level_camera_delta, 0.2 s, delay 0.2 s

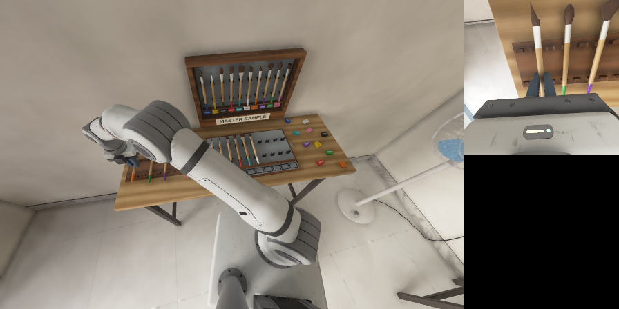R -441 609 353, 0 100 0, 99 0 16, 9. Base. Camera 655, 0 83 56, 100 0 0

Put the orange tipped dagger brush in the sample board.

R587477516499500503491
